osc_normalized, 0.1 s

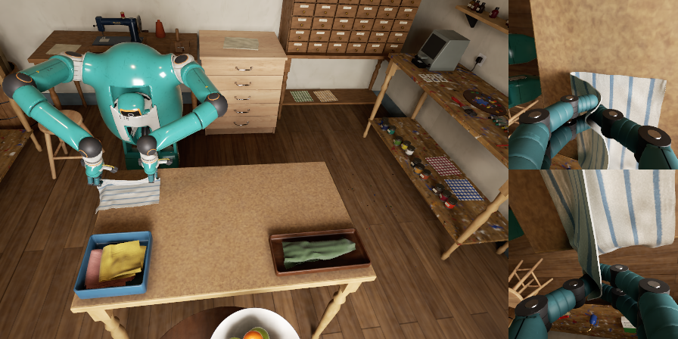R 423 -123 83, -26 -21 -94, 96 -16 -23, 0, tips 0 -4 143, 12 6 145, -12 7 145. L 417 91 85, -29 -11 -95, 96 1 -29, 0, tips 0 5 143, 12 -4 144, -12 -6 145. Base. Camera 1343 342 1000, -71 14 -69, 12 99 7

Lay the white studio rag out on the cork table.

[0.039, 0.005, -0.028, 0.006, 0.026, 0.006, 1.00, 0.000, 0.000, 0.000, 0.000, 0.000, 0.000, 0.000, 0.000, 0.000, 0.037, 0.002, -0.027, -0.004, 0.038, 0.000, 1.00, 0.000, 0.000, 0.000, 0.000, 0.000, 0.000, 0.000, 0.000, 0.000, 0.000, 0.000, 0.000]
